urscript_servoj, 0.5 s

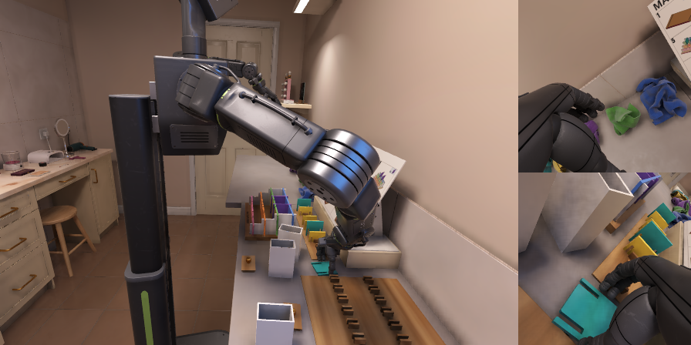R joints 65 52 -112 90 115 -29 -72, 416 -197 19, -1 -4 -100, 8 100 -4, 55, tips 13 6 104, 20 73 105, 5 73 106, -8 34 55, -18 33 50. L joints 41 118 -35 126 99 -50 22, 388 416 417, 0 0 -100, -100 0 0, 81, tips 13 10 103, 18 -89 104, 3 -89 105, -11 -90 102, -24 -88 86. Torso joints 933. Base. Camera 56 -761 497, 23 93 -30, 97 -23 4
servoj([1.1395, 0.9000, -1.9526, 1.5747, 2.0075, -0.4994, -1.2629]) # right
rq_move(81) # right
set_thumb([0.013, 0.006, 0.104]) # right
set_index([0.020, 0.073, 0.105]) # right
set_middle([0.005, 0.073, 0.106]) # right
set_ring([-0.008, 0.034, 0.055]) # right
set_little([-0.018, 0.033, 0.050]) # right
servoj([0.7135, 2.0659, -0.6096, 2.1933, 1.7335, -0.8764, 0.3912]) # left
rq_move(0) # left
set_thumb([0.013, 0.010, 0.103]) # left
set_index([0.018, -0.089, 0.104]) # left
set_middle([0.003, -0.089, 0.105]) # left
set_ring([-0.011, -0.090, 0.102]) # left
set_little([-0.024, -0.088, 0.086]) # left
set_torso([0.933])
set_base([0.000, 0.000, 0.0000])

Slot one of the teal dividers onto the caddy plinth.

servoj([1.1344, 0.8977, -1.9492, 1.5683, 2.0109, -0.5002, -1.2690]) # right
rq_move(119) # right
set_thumb([0.013, 0.012, 0.104]) # right
set_index([0.020, 0.067, 0.105]) # right
set_middle([0.005, 0.068, 0.105]) # right
